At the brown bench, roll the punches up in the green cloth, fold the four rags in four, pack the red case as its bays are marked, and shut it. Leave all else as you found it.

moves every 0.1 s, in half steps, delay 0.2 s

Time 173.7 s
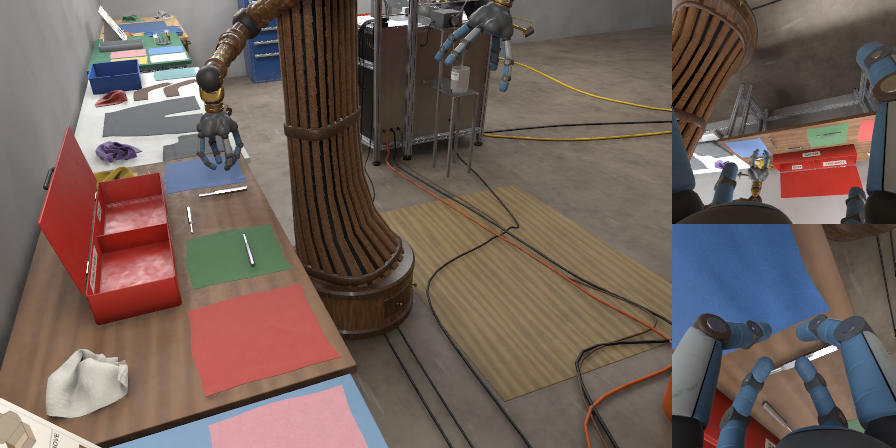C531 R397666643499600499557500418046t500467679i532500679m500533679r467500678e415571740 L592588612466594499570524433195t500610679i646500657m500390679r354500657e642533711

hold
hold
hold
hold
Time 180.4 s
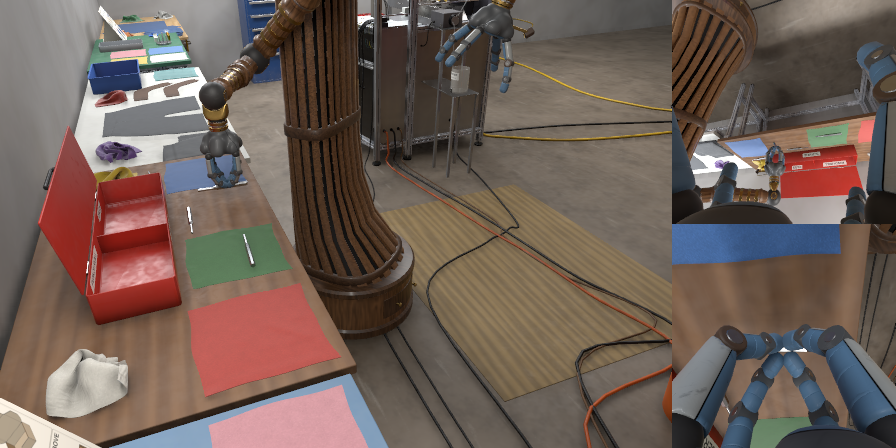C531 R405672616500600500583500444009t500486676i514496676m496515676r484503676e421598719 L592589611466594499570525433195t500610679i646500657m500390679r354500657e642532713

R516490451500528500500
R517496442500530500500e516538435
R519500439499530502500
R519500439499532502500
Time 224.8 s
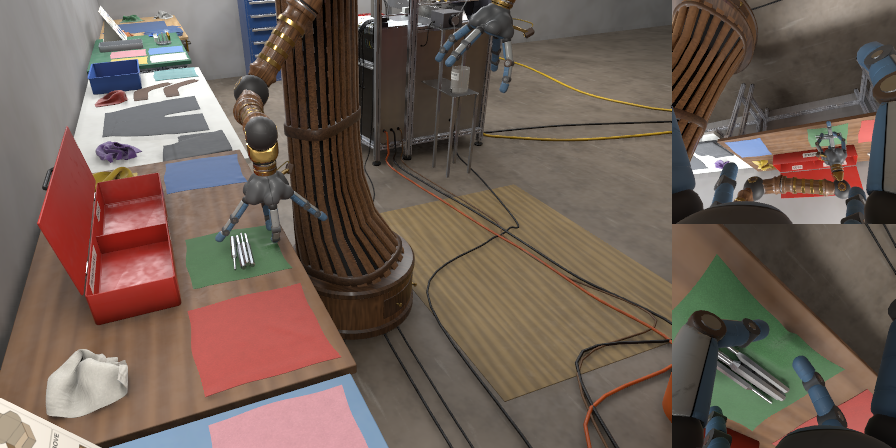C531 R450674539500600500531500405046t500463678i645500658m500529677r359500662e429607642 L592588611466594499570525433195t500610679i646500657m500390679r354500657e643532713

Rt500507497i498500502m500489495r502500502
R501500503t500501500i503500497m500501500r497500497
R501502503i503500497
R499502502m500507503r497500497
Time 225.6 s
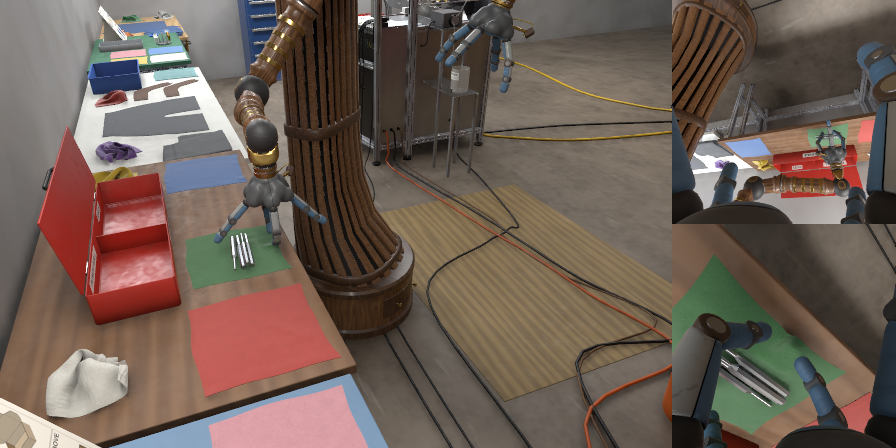C531 R450676539500600501531501405045t500467679i643500660m500532679r354500658e429607642 L592589611466594499570525433195t500610679i646500657m500390679r354500657e643532713

R499500502
R501502503
R501502503
R499502502
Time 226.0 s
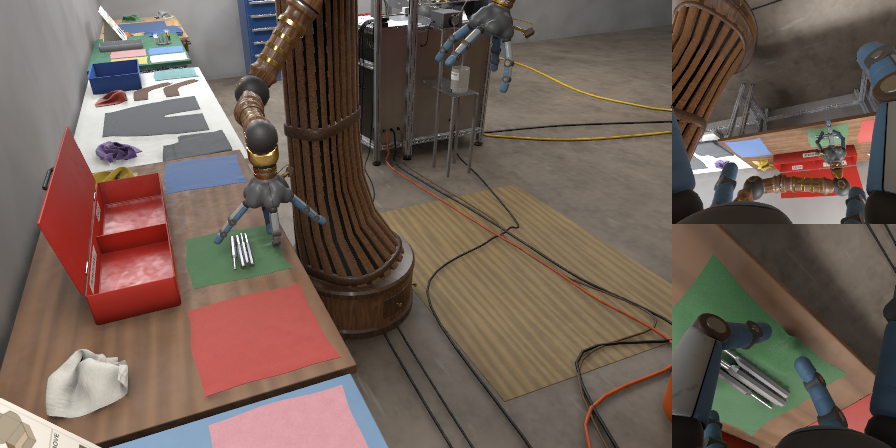C531 R450677539500600500531500405045t500467679i643500660m500532679r354500658e429607642 L592588611466594499570525433195t500610679i646500657m500390679r354500657e643532713

R499502504
R499502504
hold
R499500502
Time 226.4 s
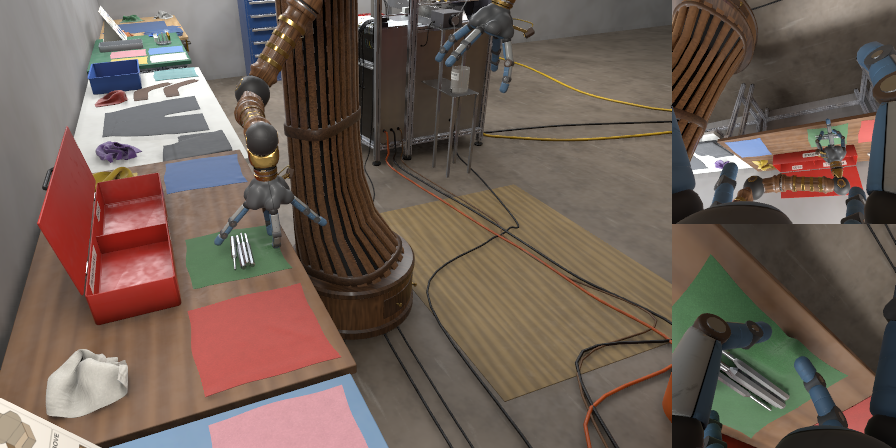C531 R450678539500600500531500405045t500467679i643500660m500532679r354500658e429607642 L592589611466594499570525433195t500610679i646500657m500390679r354500657e643532713

hold
hold
R499500504
R499502504
R499506504
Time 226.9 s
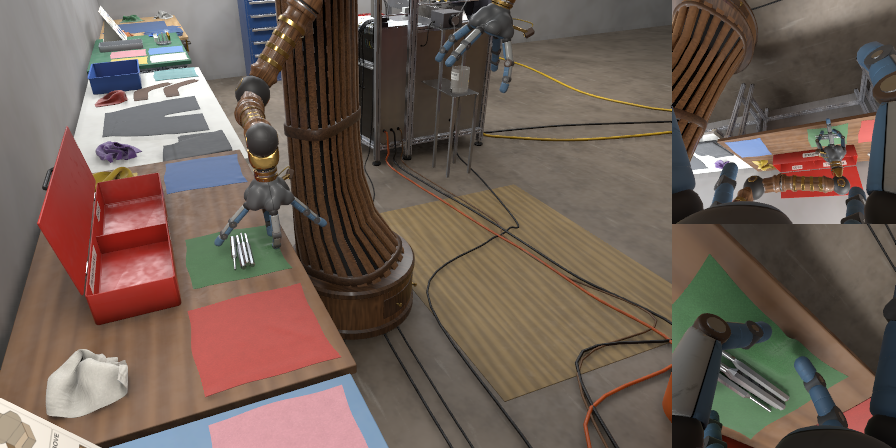C531 R450678539500600500531500405045t500467679i643500660m500532679r354500658e429607642 L592589611466594499570525433195t500610679i646500657m500390679r354500657e643532713

R499508502
R501508503
R501508503
R499508504
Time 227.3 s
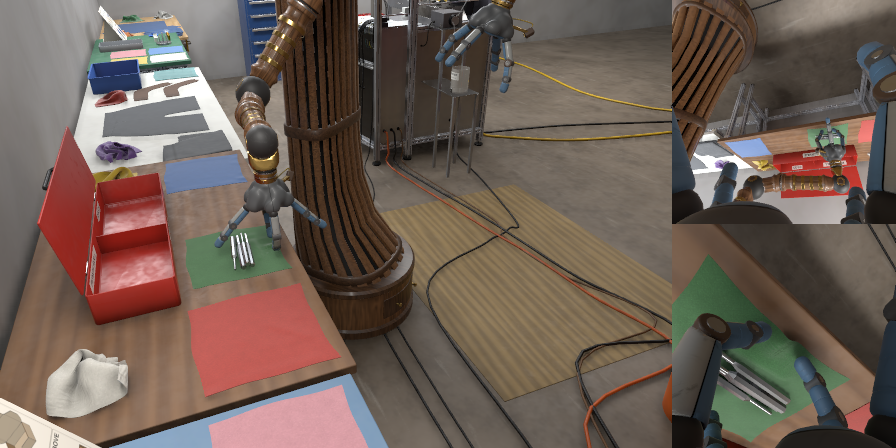C531 R450680539500600501531501405045t500467679i643500660m500532679r354500658e430608642 L592588611466594499570525433195t500610679i646500657m500390679r354500657e643532713

R499504504
hold
Rm500501501
R499502502500500500500
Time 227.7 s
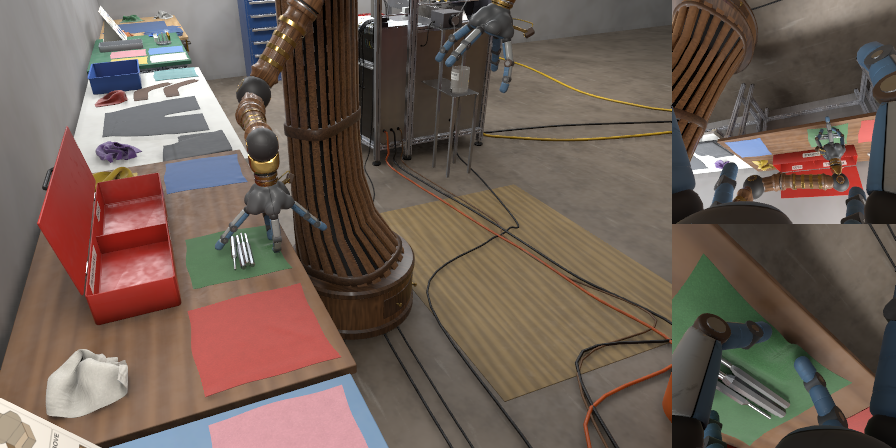C531 R450682539500600500531500405045t500467679i643500660m500532678r354500658e430608642 L593588611466594499570525433195t500610679i646500657m500390679r354500657e643532713

Rt500502501i503500497m500499501
R500500504t500504498i502500498m500495498r501500501
Rt500510496i498500501m500487495r507500506
Rt500511495i495500504m500484493
Rt500497502i505500496m500504502r498500498
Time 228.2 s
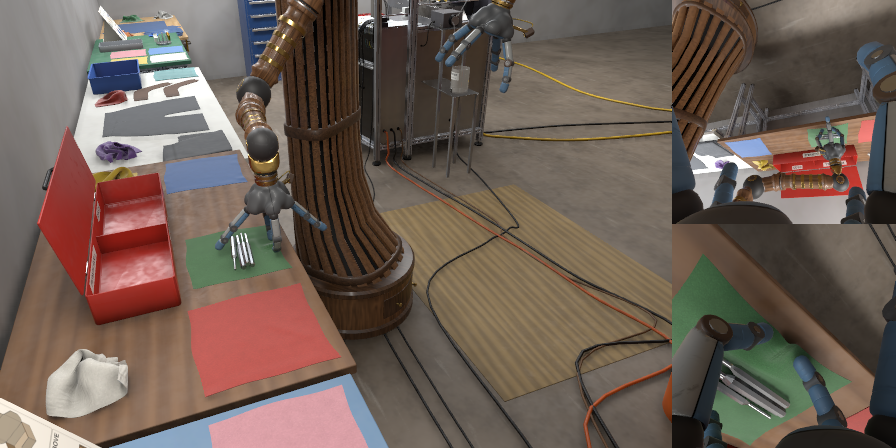C531 R450682539500600500531500405039t500470678i642500661m500529678r355500658e430608642 L592589611466594499570525433195t500610679i646500657m500390679r354500657e643532713

Ri510500491
Ri510500491
Rt500497501i505500495m500503501
Rt500504499i502500498m500494498r502500502
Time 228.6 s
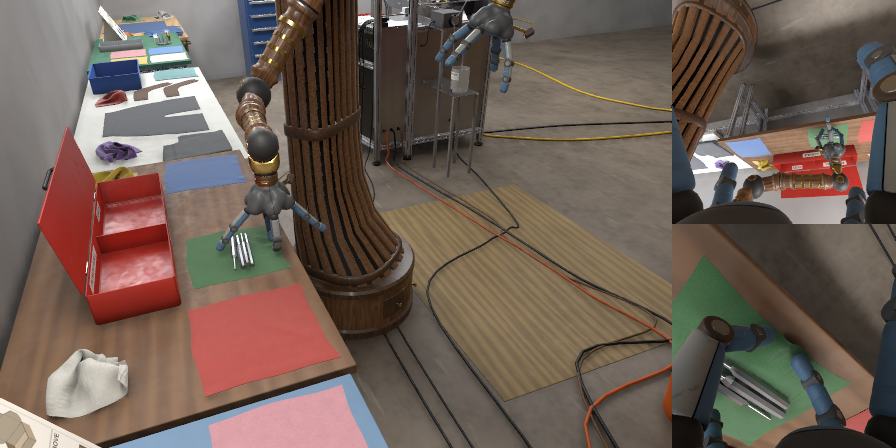C531 R450682539500600500531500405036t500472678i642500661m500527677r355500658e430608642 L592588611466594499570525433195t500610679i646500657m500390679r354500657e643532713

R499500502t500510496i498500501m500486494r507500506
Rt500513494i495500504m500482491r508500506
Rt500510495i494500505m500486493r508500506
Ri495500503r508500506
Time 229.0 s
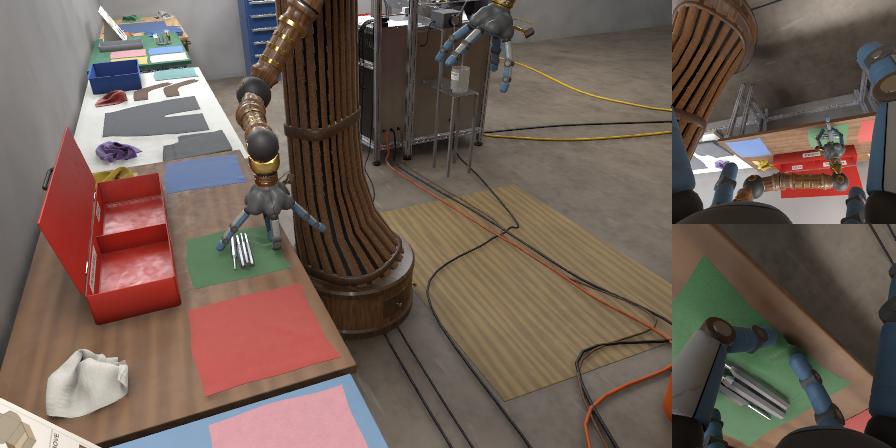C531 R450682539500600500531500405022t500477676i638500664m500519674r358500661e430608642 L592589611466594499570525433195t500610679i646500657m500390679r354500657e643532713

Rt500493506i512500490m500513509r492500494
Rt500493505i512500490m500510507r492500494
Rt500492505i511500491m500512507r491500492
Rt500498502
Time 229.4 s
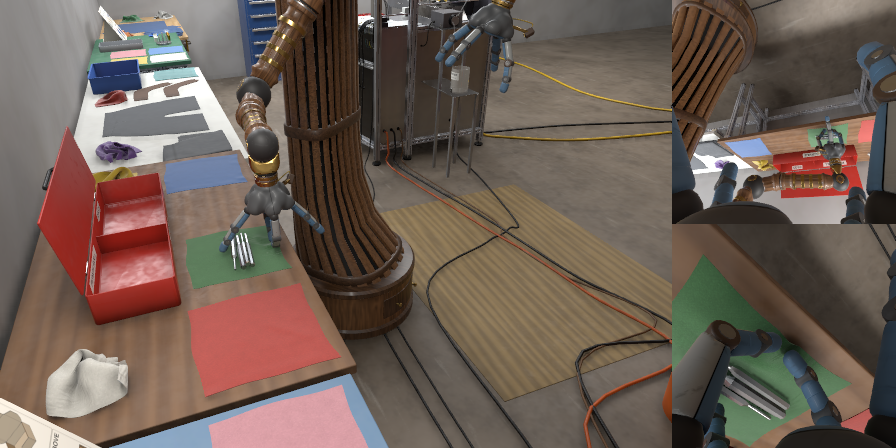C531 R450682539500600500531500405016t500480676i639500664m500516674r360500663e430608642 L592588611466594499570525433195t500610679i646500657m500390679r354500657e643532713

Rt500501501m500502501r498500498
Rt500505499i498500502m500496498r502500502
Rt500507497i494500505m500491496r505500504
Rt500507496i492500506m500490495r508500506
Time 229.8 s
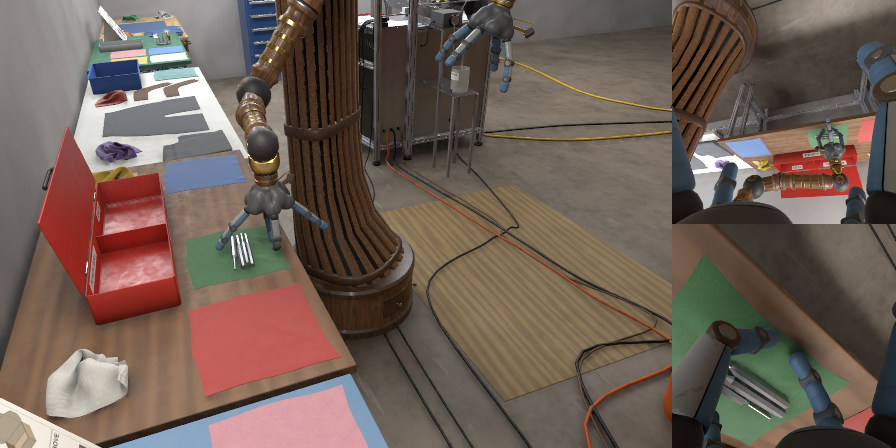C531 R450682539500600500531500405024t500479678i645500658m500522677r355500658e430608642 L593588611466594499570525433195t500610679i646500657m500390679r354500657e643532713

Rt500508495i492500506m500488493r508500506
Rt500507496i492500506m500490494r508500506
Rt500491505i509500493m500511506r492500494
Rt500494504i507500494m500507505r493500495
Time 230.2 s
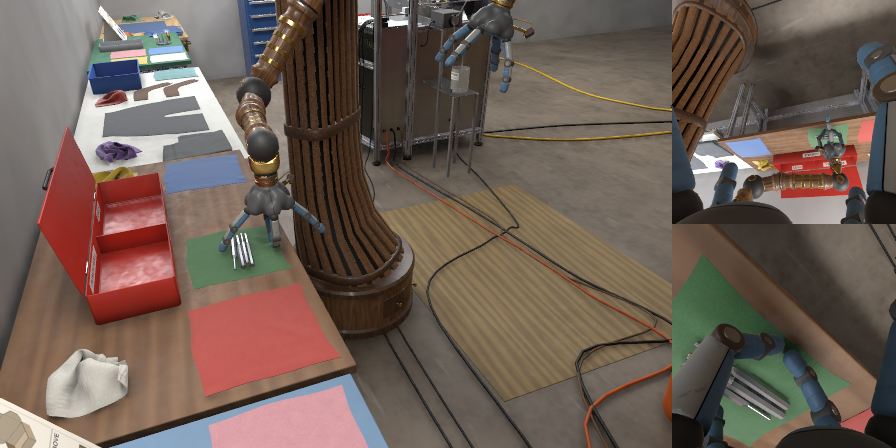C531 R450682539500600500531500405002t500488673i637500665m500510671r363500664e430608642 L592589611466594499570525433195t500610679i646500657m500390679r354500657e643532713

Rt500501500i500501500m500498500r501500501
Rt500497502i504500496m500506503r496500497
Rt500500501i502500498m500501501r498500498
Rt500497503i506500495m500507505r494500495
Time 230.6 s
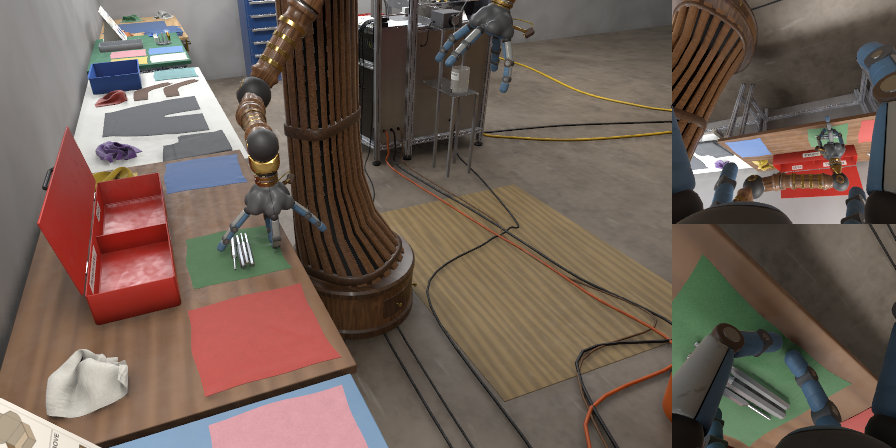C531 R450682539500600500531500405007t500486675i640500662m500513674r360500662e430608642 L592588611466594499570525433195t500610679i646500657m500390679r354500657e643532713

Rt500499501i503500498m500501501r498500498
Rt500505498i496500503m500492496r504500503
Rt500498501i499500500m500502501r500500499
Rt500502499i499500500m500497498r501500501
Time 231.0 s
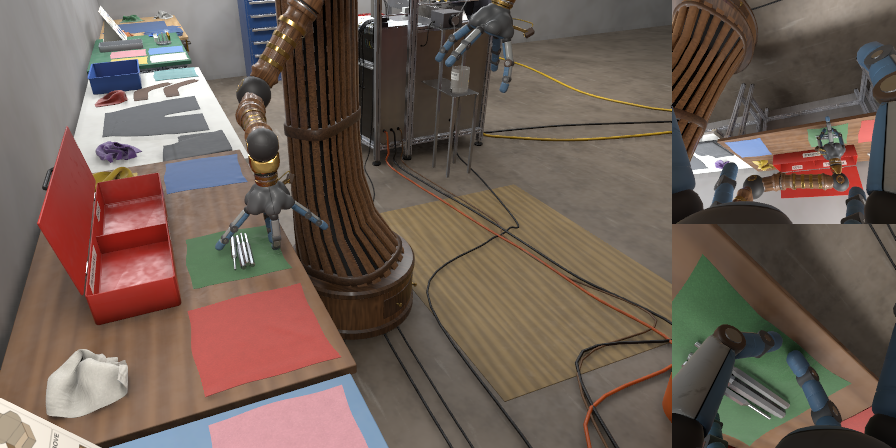C531 R450682539500600500531500405014t500484677i646500657m500518677r355500658e430608642 L592588611466594499570525433195t500610679i646500657m500390679r354500657e643532713

Rt500505497i500500499m500493496r505500504
Rt500507496i497500503m500489494r508500506
Rt500497503i508500493m500503504r497500497
Rt500495503i509500492m500507504r494500495
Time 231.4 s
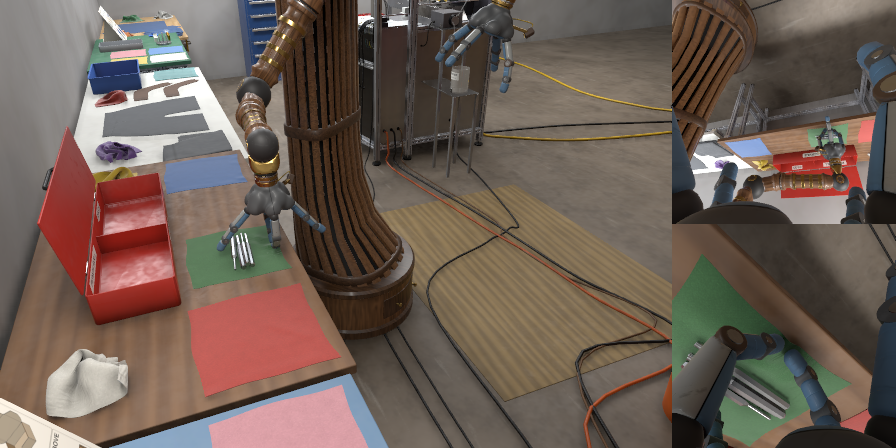C531 R450682539500600500531500405003t500488675i637500665m500511673r359500662e430608642 L592589611466594499570525433195t500610679i646500657m500390679r354500657e643532713

Rt500501500i504500496m500499500r499500500
Rt500497502i503500497m500503502r497500498
Rt500502499i499500501m500495498r501500501
Rt500497503i503500498m500504504r497500497
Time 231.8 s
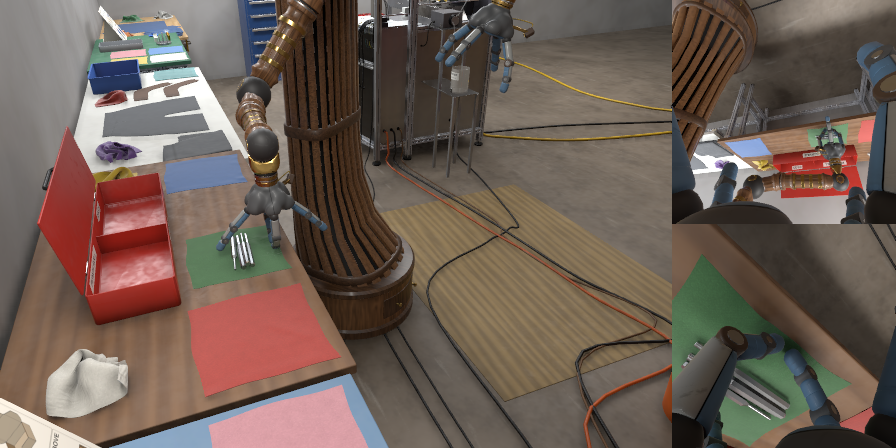C531 R450682539500600500531500405005t500488676i643500660m500512675r357500660e430608642 L592588611466594499570525433195t500610679i646500657m500390679r354500657e643532713

Rt500498501m500502501
Rt500503498i497500502m500495497r502500502
Rt500499501i500500499m500501501r499500499
Rt500504498i498500501m500494497r503500502
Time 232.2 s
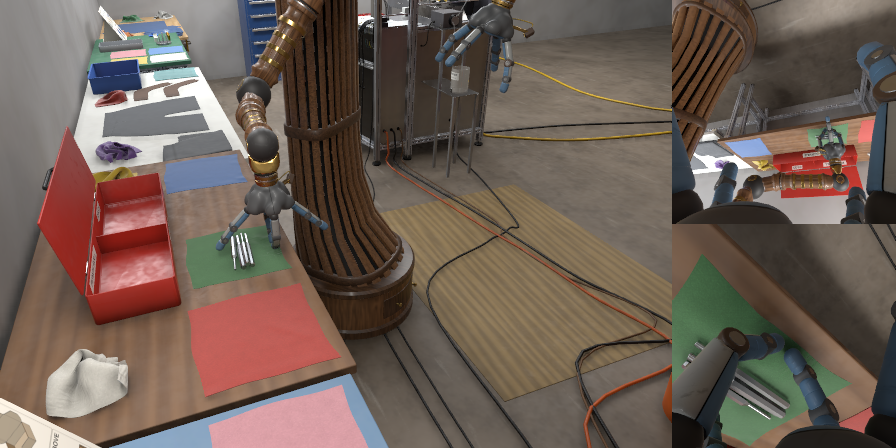C531 R450682539500600500531500405007t500487677i646500658m500513677r355500658e430608642 L592588611466594499570525433195t500610679i646500657m500390679r354500657e643532713

Rt500508496i494500505m500489493r507500506
Rt500510495m500485491r508500506
Rt500497504i504500497m500504505r496500497
Rt500498502i505500496m500502502r495500496
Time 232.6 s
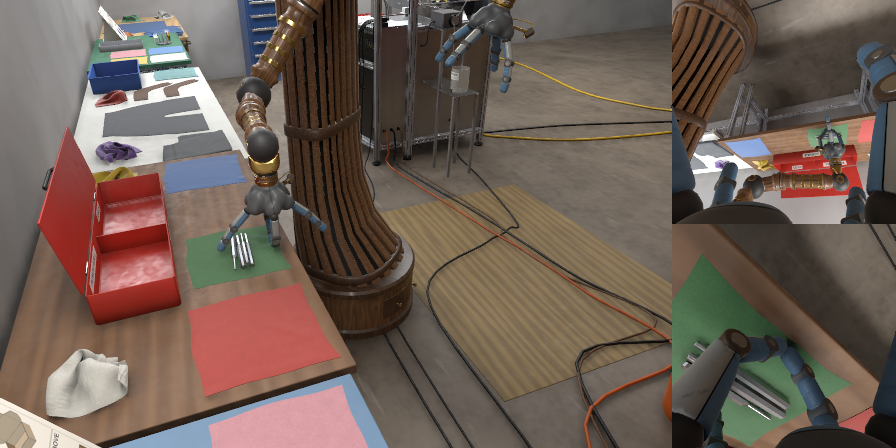C531 R450682539500600500531500405000t500492675i640500662m500507674r360500662e430608642 L592589611466594499570525433195t500610679i646500657m500390679r354500657e643532713

Rt500497503i506500495m500506504r493500494
Rt500500501m500499500
Rt500504497i496500503m500493496r503500503
Rt500499501i501500499m500501501r499500499
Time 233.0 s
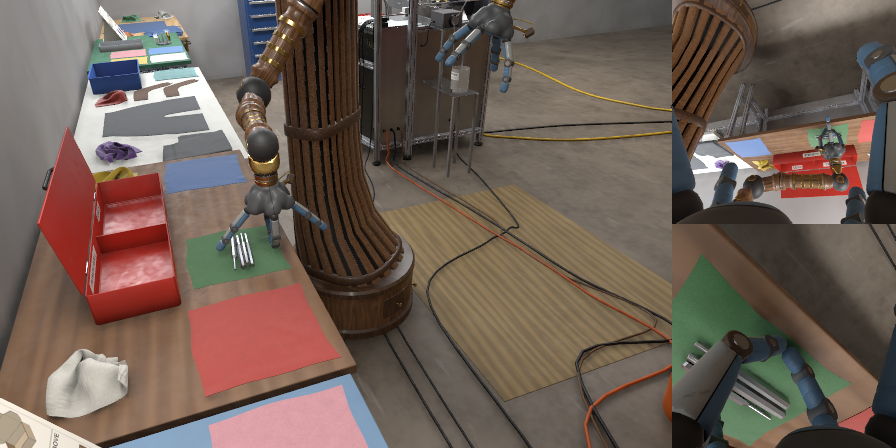C531 R450682539500600500531500405000t500490677i645500659m500510677r356500659e430608642 L593588611466594499570525433195t500610679i646500657m500390679r354500657e643532713

Rt500497502m500503502
hold
Rt500502502m500498502
Rt500503501
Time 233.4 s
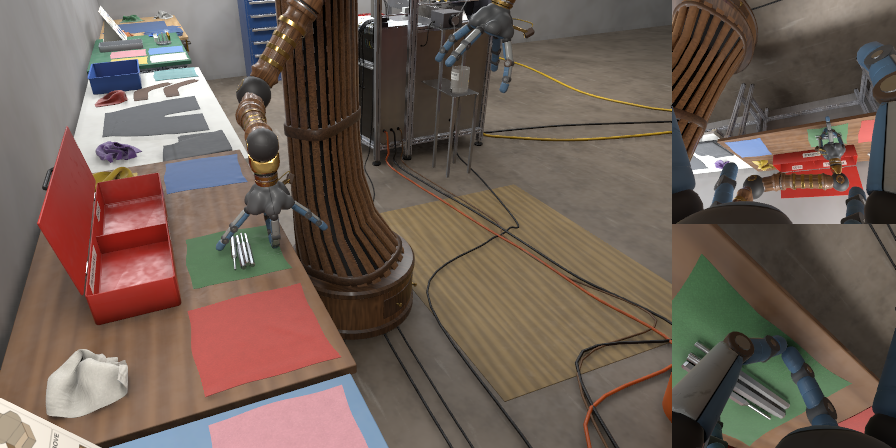C531 R450682539500600500531500405000t500491678i645500658m500510677r355500658e430608642 L592588611466594499570525433195t500610679i646500657m500390679r354500657e643532713

Rt500504501m500497501
Rt500506501m500494502
Rm500494501
Rt500507497m500493497
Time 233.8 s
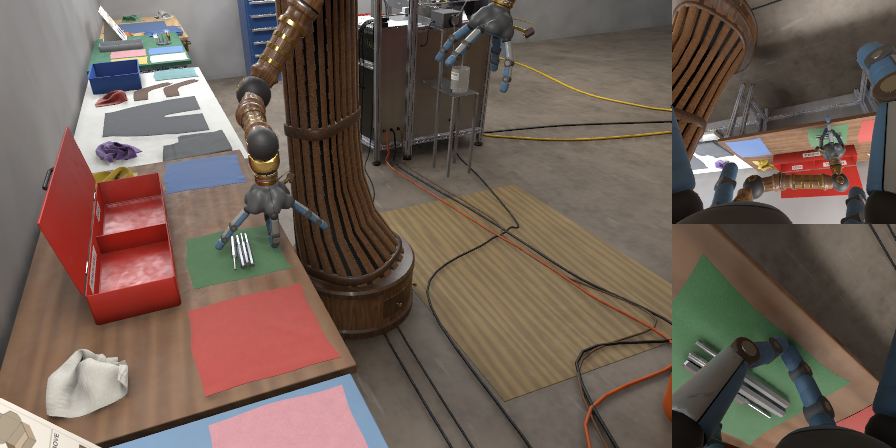C531 R450681539500600500531500405000t500493680i646500658m500508679r354500658e430608642 L593588611466594499570525433195t500610679i646500657m500390679r354500657e643532713

Rt500515493i495500504m500484492r505500504
Rt500520489i492500506m500476486r508500506
Rt500522488i492500506m500473484r508500506
Rt500522488i492500506r508500506
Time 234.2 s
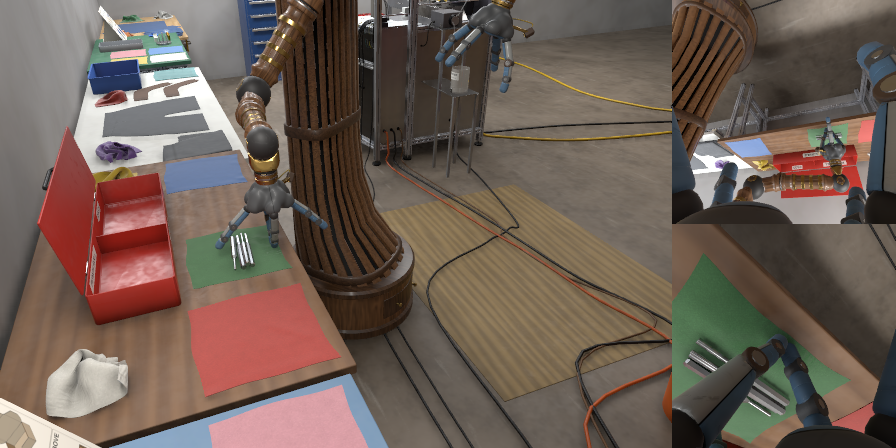C531 R450681539500600500531500405000t500492683i643500660m500506682r357500660e430608642 L593589611466594499570525433195t500610679i646500657m500390679r354500657e642532713

Ri492500506r508500506
Ri492500505r508500505
Ri492500505r508500505
Ri492500505r508500505
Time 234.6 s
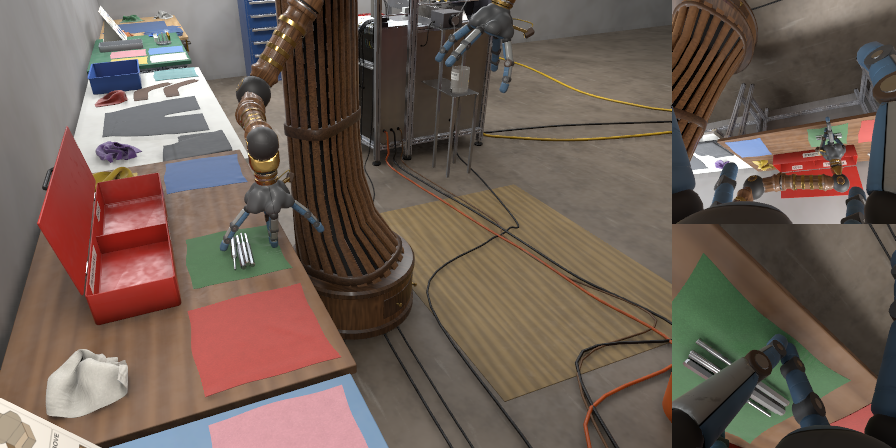C531 R450681539500600500531500405000t500492683i633500667m500505681r367500667e430608642 L593589611466594499570525433195t500610679i646500657m500390679r354500657e643532713

Ri492500505r508500504
Ri492500504r508500504
Ri491500504r507500504
hold
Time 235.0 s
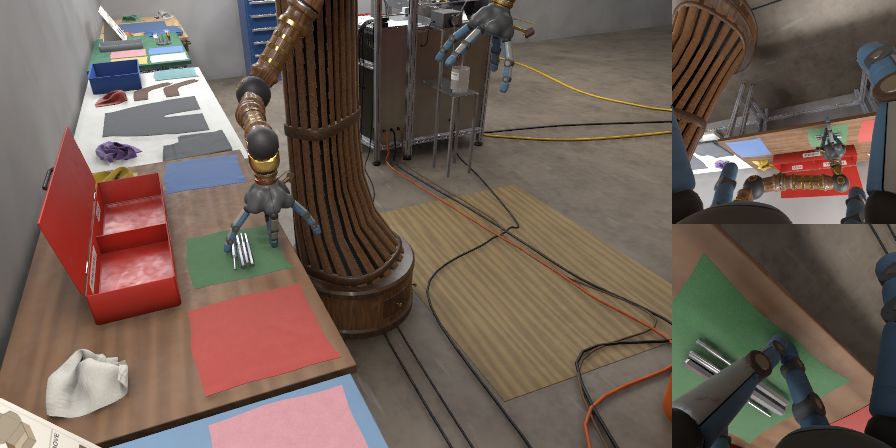C531 R450681539500600500531500405000t500492683i623500673m500505681r377500673e430608642 L593588611466594499570525433195t500610679i646500657m500390679r354500657e643532713

Ri496500502r505500503
hold
hold
hold
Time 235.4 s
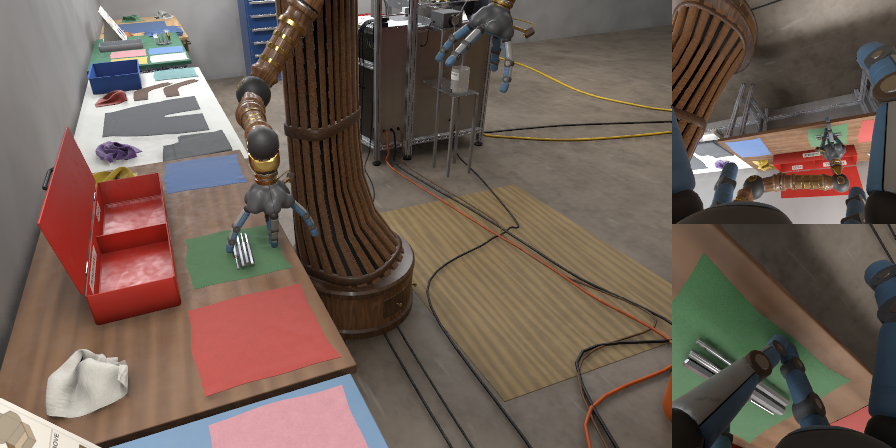C531 R450681539500600500531500405000t500492683i616500677m500505681r381500675e430608642 L593588611466594499570525433195t500610679i646500657m500390679r354500657e643532713

hold
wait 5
R499500504
R499490504
R500484504
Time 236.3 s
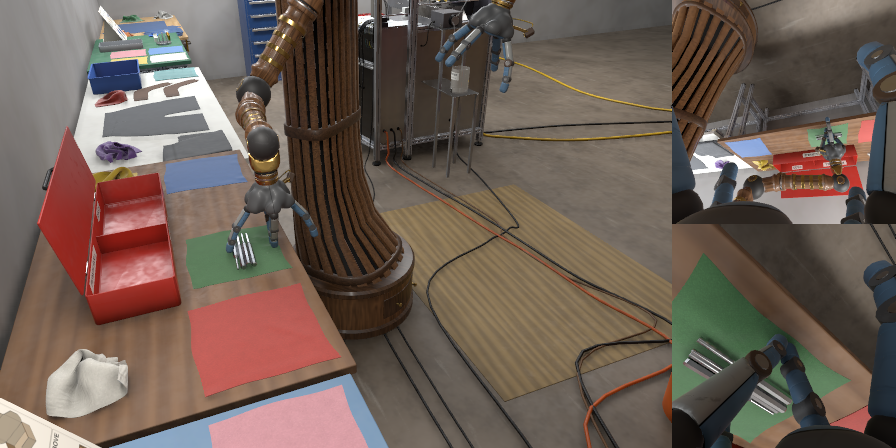C531 R450681539499600500531500405000t500492683i615500677m500505681r381500676e430608642 L593588611466594499570525433195t500610679i646500657m500390679r354500657e643532713

R500478504498498499500
R499472504500488500500t500517491i508500496m500483490r493500497
R499470504500478500500t500510494i521500489m500491495r481500489
R499470502501474498500t500498496i524500486m500507498r479500487
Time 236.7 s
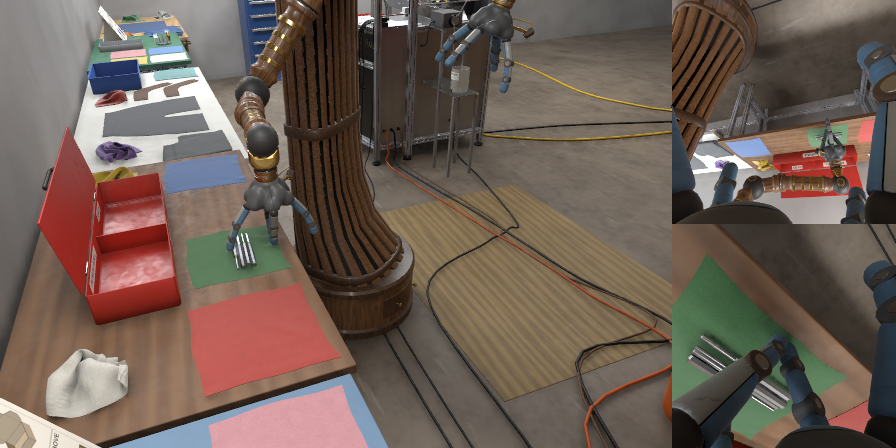C531 R450678539500600500532500405000t500491683i615500677m500504681r384500677e429607642 L592588611466594499570525433195t500610679i646500657m500390679r354500657e643532713

R499472502501472498500t500500497i521500485m500506500r484500489e487486489
R497482501500468500500t500497497m500506497r486500489
R496494500500466500500t500501498i505500496m500502498
R494500500500466500500t500496499i505500496m500506499
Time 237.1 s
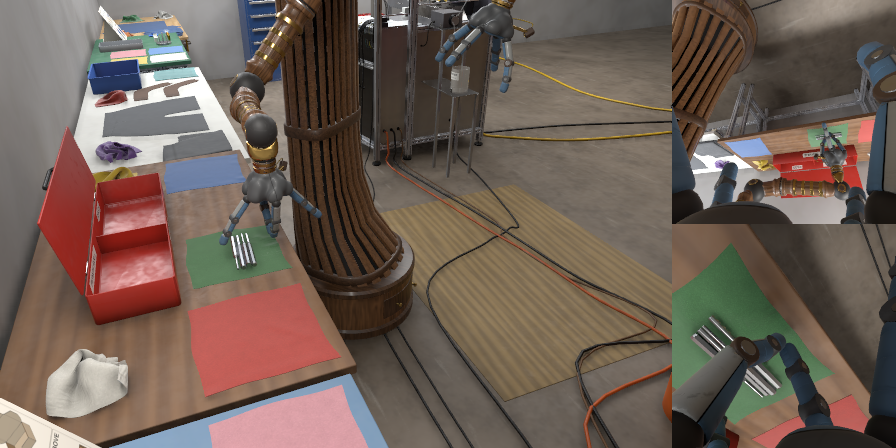C531 R450672539500600500549500413000t500489681i639500663m500507680r363500665e425604641 L592588611466594499570525433195t500610679i646500657m500390679r354500657e643532713

R495500502500466500500t500498500m500504500
R495500502500464500500t500493500m500508500
R496500500498464499500t500498500i502500498m500503500
R496500500498466499500t500495500m500506501
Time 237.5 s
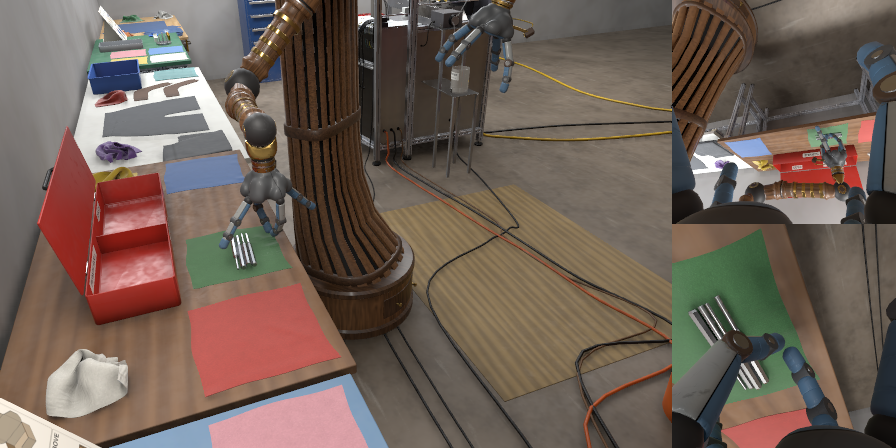C531 R449672539500600500570501429006t500487679i644500659m500512679r354500658e422601640 L592588611466594499570525433195t500610679i646500657m500390679r354500657e643532713

R495500502500466500500t500498500m500503501
R495500502500464500500t500496500m500504500
R496500500500464500500t500498500i503500497
R496500500501466498500t500497500m500503500
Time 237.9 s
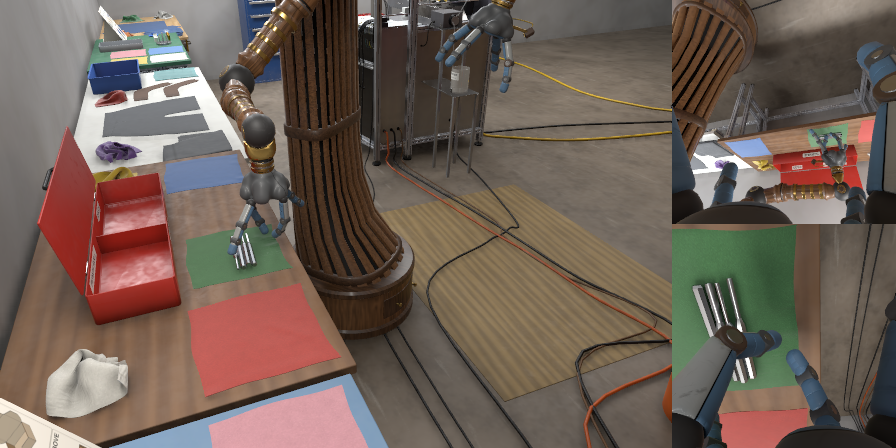C531 R449672539500600500585500447015t500483679i644500659m500517679r354500658e418597639 L592588611466594499570525433195t500610679i646500657m500390679r354500657e643532713

R496498500501466498500
R495500502498466499500t500498500m500503500
R495500502498464499500t500498500e494490493
R495500502500464500500t500498500m500502500
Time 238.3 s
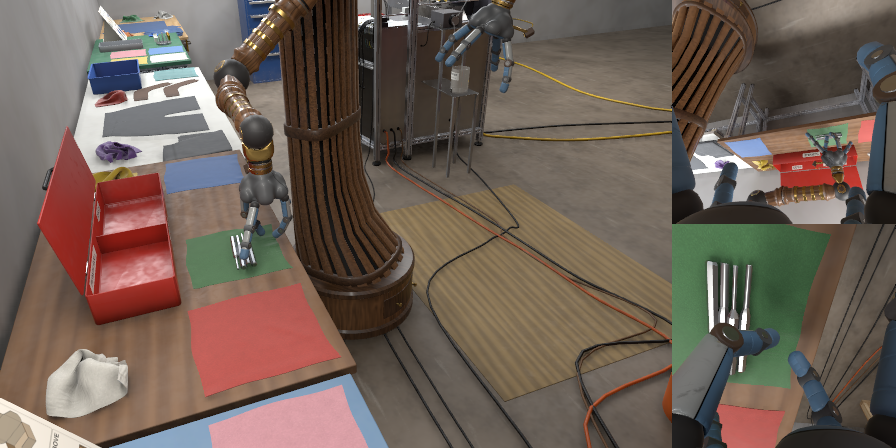C531 R448673538500600501597500475022t500479679i644500660m500521679r354500658e415593637 L592588611466594499570525433195t500610679i646500657m500390679r354500657e643532713

R496500500500466500500t500497500m500503500
R496500500500466500500t500498500
R496500500500464500500t500498500m500502500
R496500500498464499500e504500495
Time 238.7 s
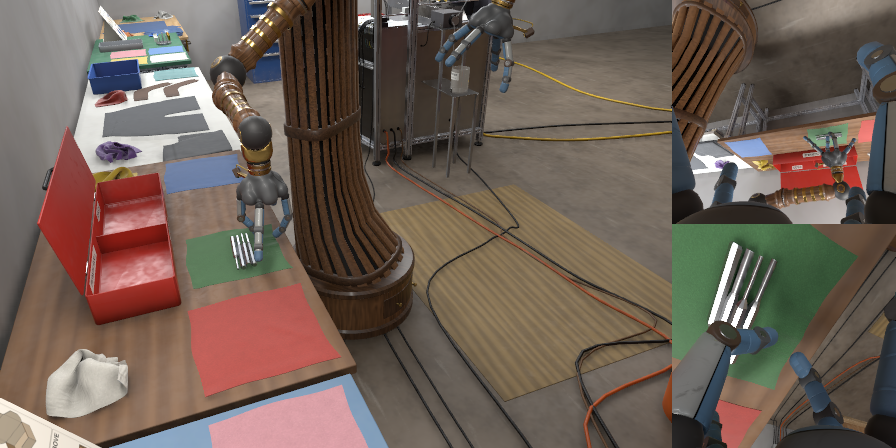C531 R447674538500600500600500502027t500476679i644500660m500523679r354500658e413590636 L592588611466594499570525433195t500610679i646500657m500390679r354500657e643532713

R495500502498468499500e515516501
R497506503500482500500
R499512504500494500500
R499514502
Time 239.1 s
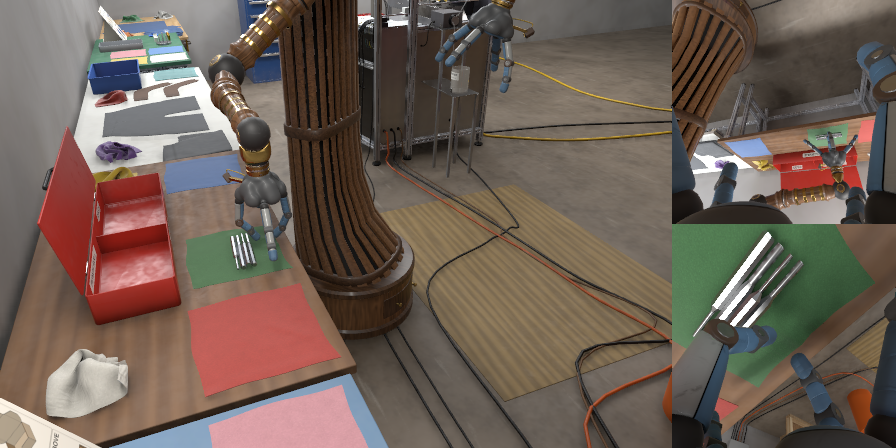C531 R446674538500600500596500529031t500475679i644500660m500525679r354500658e413590636 L592588611466594499570525433195t500610679i646500657m500390679r354500657e643532713

R499514502
R501514503
R500512504
R499506504
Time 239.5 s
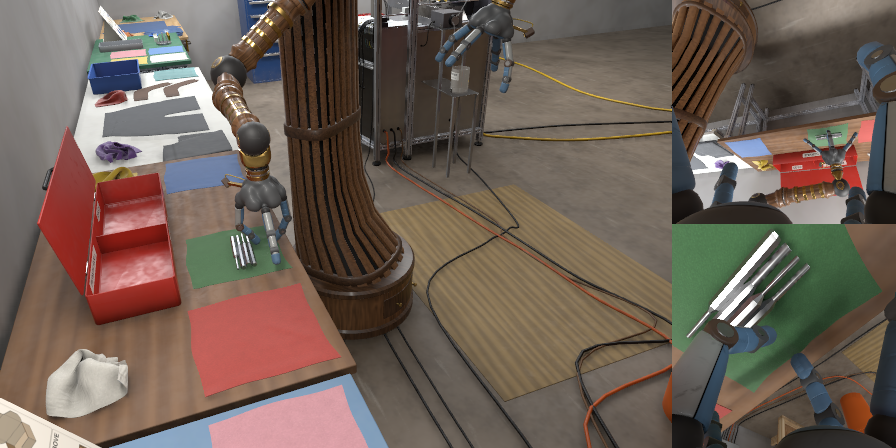C531 R446677538500600500595500531031t500474679i644500660m500525679r354500658e414591636 L593589611466594499570525433195t500610679i646500657m500390679r354500657e643532713

hold
hold
hold
R501502503
R499504502
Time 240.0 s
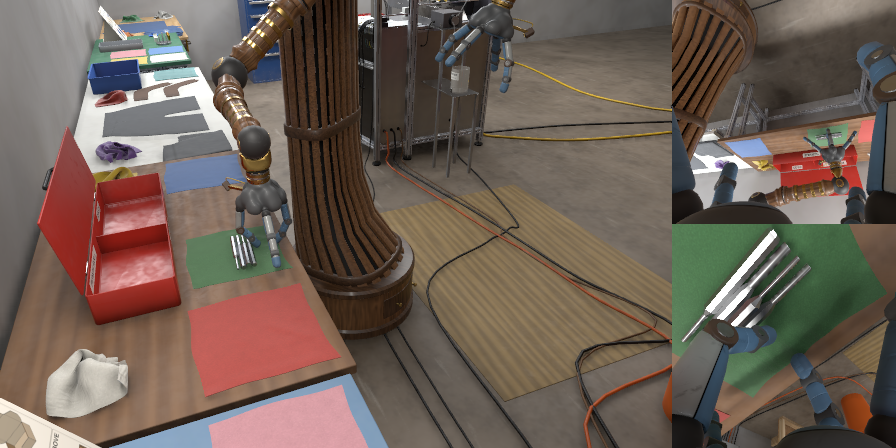C531 R446679538500600500595500531031t500474679i644500660m500525679r354500658e415591636 L592588611466594499570525433195t500610679i646500657m500390679r354500657e643532713

R499504502
R499504502
R500506504
R500504504
